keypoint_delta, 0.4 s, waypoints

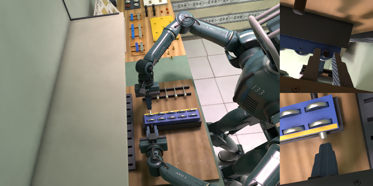R -51 874 632, 2 94 -34, -100 0 -6, 0. L -43 882 513, -6 34 94, -100 1 -7, 22. Base. Camera 969, -8 77 63, 99 11 0

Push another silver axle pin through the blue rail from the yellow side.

R485495520561500539521500488 L495452464539532493548533475 B500500500
